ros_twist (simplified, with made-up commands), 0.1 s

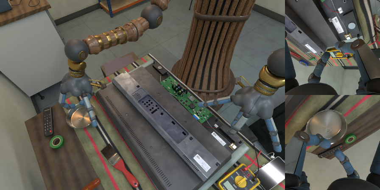R 783 -730 122, 31 -24 -92, 72 -57 39, 20, tips 0 -20 163, 145 0 158, 0 20 163, -146 0 158. L 816 -60 157, 33 -19 -92, -80 46 -38, 25, tips 0 22 179, 146 0 158, 0 -23 179, -146 0 158. Camera 1117 -329 775, -55 -14 -83, -16 99 -6

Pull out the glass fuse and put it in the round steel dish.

right_twist: {linear: {x: -0.112, y: 0.084, z: 0.144}, angular: {x: -0.07, y: -0.04, z: 0.00}}
right_gripper: {position: 0.021}
right_thumb: {thumb_x: 0.000, thumb_y: 0.000, thumb_z: 0.000}
right_index: {index_x: 0.000, index_y: 0.000, index_z: 0.000}
right_middle: {middle_x: 0.000, middle_y: 0.000, middle_z: 0.000}
right_ring: {ring_x: 0.000, ring_y: 0.000, ring_z: 0.000}
left_twist: {linear: {x: 0.000, y: 0.000, z: 0.000}, angular: {x: 0.00, y: 0.00, z: 0.00}}
left_gripper: {position: 0.025}
left_thumb: {thumb_x: 0.000, thumb_y: 0.000, thumb_z: 0.000}
left_index: {index_x: 0.000, index_y: 0.000, index_z: 0.000}
left_middle: {middle_x: 0.000, middle_y: 0.000, middle_z: 0.000}
left_ring: {ring_x: 0.000, ring_y: 0.000, ring_z: 0.000}
